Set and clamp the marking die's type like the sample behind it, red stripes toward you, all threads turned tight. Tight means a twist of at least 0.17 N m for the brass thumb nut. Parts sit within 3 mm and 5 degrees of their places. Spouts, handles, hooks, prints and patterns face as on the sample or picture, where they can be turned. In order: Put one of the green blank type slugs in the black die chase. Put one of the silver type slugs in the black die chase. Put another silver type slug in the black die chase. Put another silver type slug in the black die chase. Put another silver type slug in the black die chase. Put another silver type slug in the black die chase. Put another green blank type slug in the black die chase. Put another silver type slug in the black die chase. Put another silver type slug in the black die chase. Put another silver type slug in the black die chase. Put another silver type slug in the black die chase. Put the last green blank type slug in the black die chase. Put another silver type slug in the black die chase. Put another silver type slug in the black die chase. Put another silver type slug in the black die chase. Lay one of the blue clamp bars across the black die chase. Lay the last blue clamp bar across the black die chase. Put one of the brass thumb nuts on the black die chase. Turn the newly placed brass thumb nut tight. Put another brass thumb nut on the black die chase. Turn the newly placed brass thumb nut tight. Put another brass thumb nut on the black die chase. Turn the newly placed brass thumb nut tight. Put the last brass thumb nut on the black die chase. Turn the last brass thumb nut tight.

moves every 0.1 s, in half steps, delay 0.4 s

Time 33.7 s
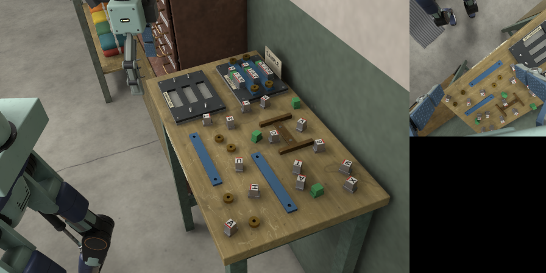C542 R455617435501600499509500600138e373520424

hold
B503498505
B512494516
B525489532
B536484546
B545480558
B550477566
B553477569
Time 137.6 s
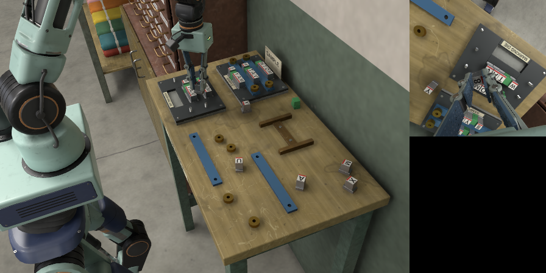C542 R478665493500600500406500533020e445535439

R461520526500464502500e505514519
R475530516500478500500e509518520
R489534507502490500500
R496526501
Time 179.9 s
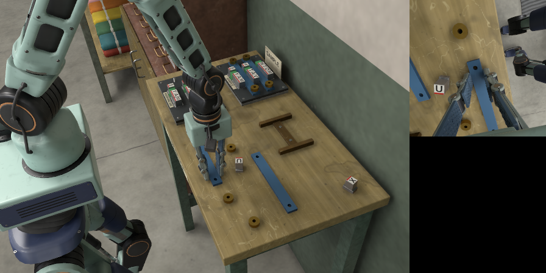C542 R488683420500600500406500467025e455534399

R500440502
R500436506500506500500
R498452515500514500500
R496472524500522500500
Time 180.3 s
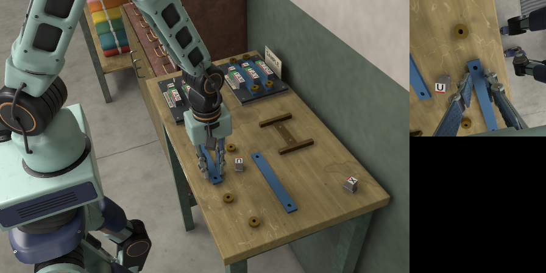C542 R488681420500600500406500467025e453533399

R496490534500530502500
R494498541500536502500
R493500547500540500500
R491500548500540500500
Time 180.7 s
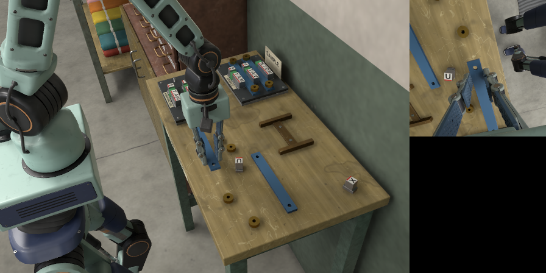C542 R488669421500600500404500471025e442527398

R491500548502542500500
R493500547502542501500
R493500547502542501500
R491500548500542500500
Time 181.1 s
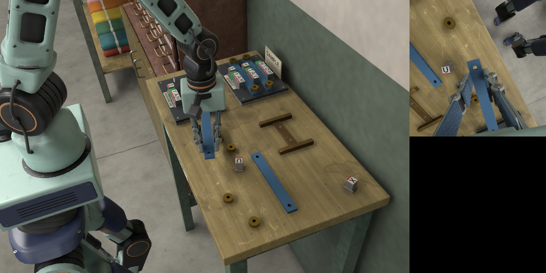C542 R486667430500600499400500497025e442526404

R491500548500542500500
R492500549500542500500
R493500547500542500500
R493498547502542500500
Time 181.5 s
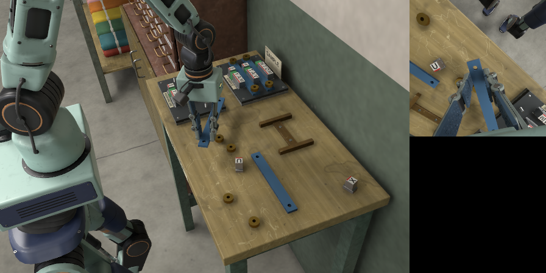C542 R484667442500600500406500533025e442527412

R493498547502542500500
R491500548500542500500
R491500548500542500500
R491500548500544500500
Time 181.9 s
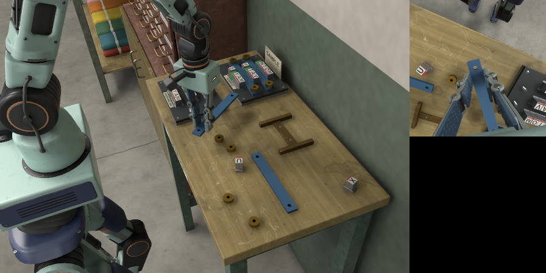C542 R483668451500600500419500558025e442528418

R491500548502542500500
R494498549502542500500
R493498547500542500500e500508527
R491500548500542500500e501508529
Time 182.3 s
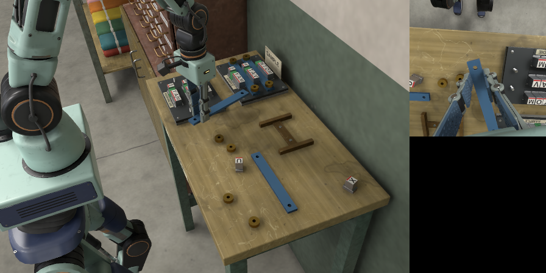C542 R481667462500600500441500581025e442529424

R492500549501542498500e495508530
R491500548501542498500
R493500547500542500500
R493498547500542500500
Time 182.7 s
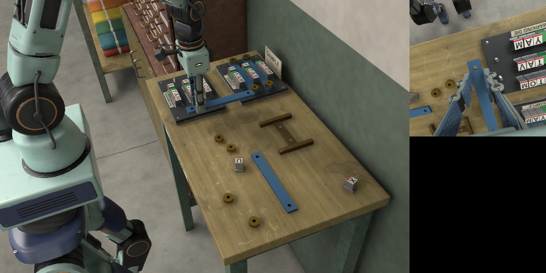C542 R480667472500600500470500596025e441530431

R491498548500542500500
R491500548502542500500
R493500547502542500500
R493500547500542498500
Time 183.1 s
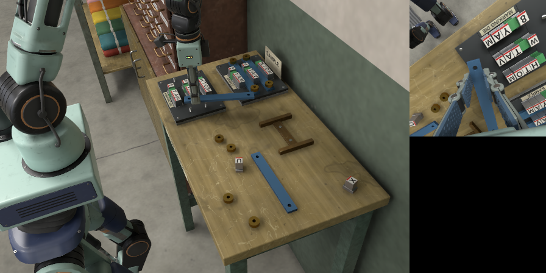C542 R478667484500600500506500600025e440533440

R492500549500542498500
R492500549500542498500
R493498547500542500500
R493498547500542500500
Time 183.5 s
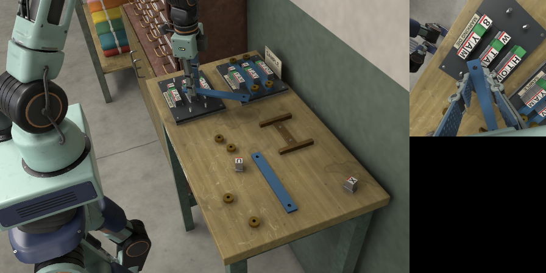C542 R476667494500600501538500592025e438535447

R491500548500542500500
R493500547501542498500
R493500547501542498500
R493504545500540500500
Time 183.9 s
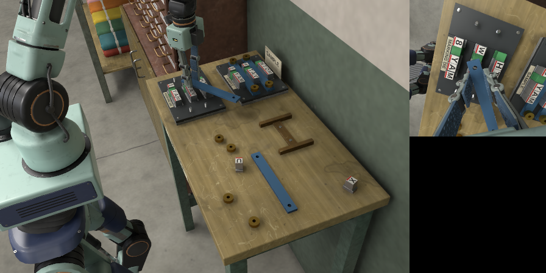C542 R474667505500600500566500575025e435539454

R493510539500534500500
R496512532500526498500
R497512521500518498500
R497510511500510500500
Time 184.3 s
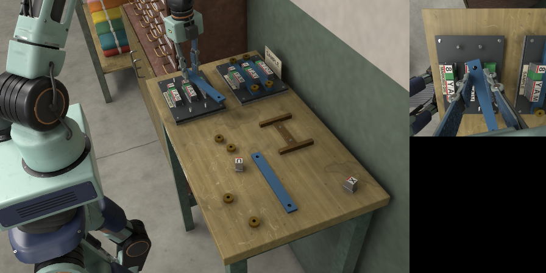C542 R473667515500600501585499553025e433542459

hold
R500498500500502500500
hold
hold
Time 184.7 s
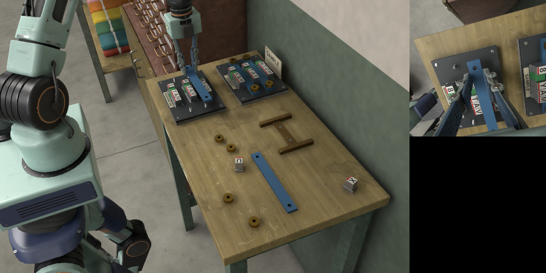C542 R472670522501600500594500535025e431546465

R500502498
R501506498
R502508500
R500506500
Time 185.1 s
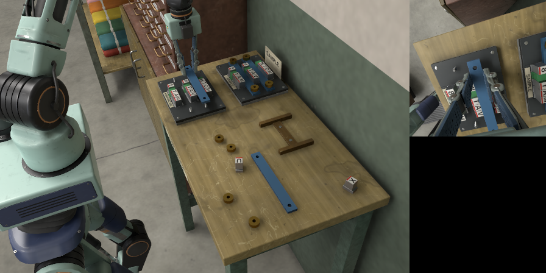C542 R471670522500600500595500532025e431547466

R498508500
R500510500
R500512500
R500510500
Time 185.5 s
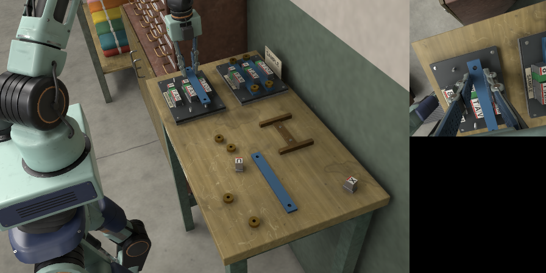C542 R472672522500600500595500532025e431547466

R498512500
R500516500
R501516498
R500510498
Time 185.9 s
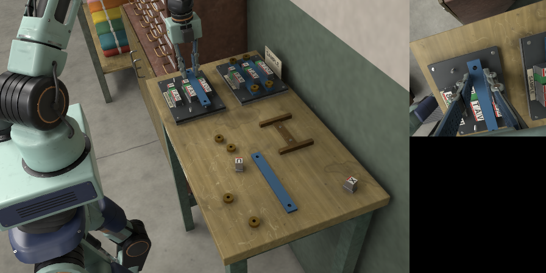C542 R472674522501600499595500533025e432548467

R500508498
R500508498
hold
hold
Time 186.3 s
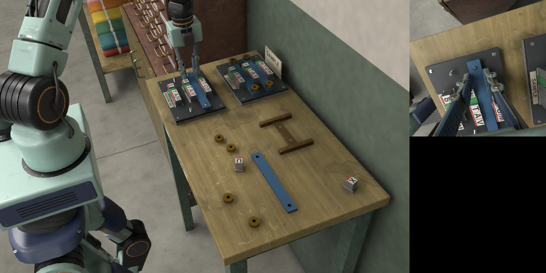C542 R472677522500600501594499533025e432550468

R500504498500500502510
hold
hold
hold
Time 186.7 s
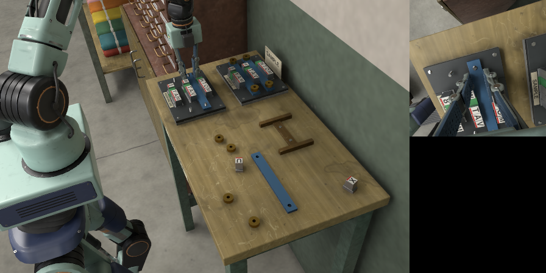C542 R472678522501600500594499533025e432550469

R500498502
R500488502
R500476500
R503464495
